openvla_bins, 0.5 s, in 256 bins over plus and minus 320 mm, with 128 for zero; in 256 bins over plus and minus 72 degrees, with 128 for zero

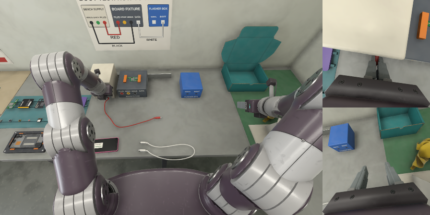R 382 -13 687, -2 -6 100, 100 -4 2, 50. L -300 -68 867, -1 19 98, 100 -1 2, 9. Base. Head -3 54. Camera 718, 0 -58 -81

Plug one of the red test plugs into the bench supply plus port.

128 128 128 128 128 128 136 128 128 128 128 128 128 66 128 128 128 128 128
